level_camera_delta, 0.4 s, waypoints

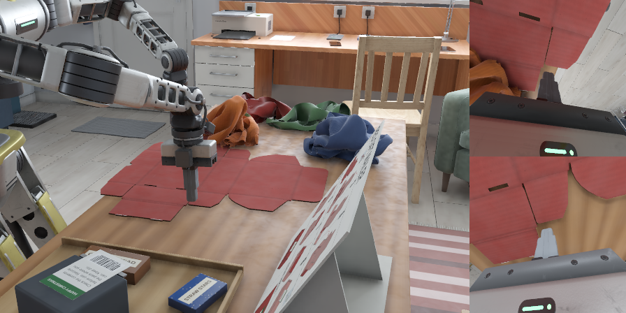R -91 500 1079, 5 100 -8, 97 -7 -24, 0. L -171 488 1511, -4 99 13, -97 -6 23, 0. Base. Camera 534, 0 35 93, 100 -1 0

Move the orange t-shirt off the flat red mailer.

R500523499500500500500 L495534512500500501500 B500500500
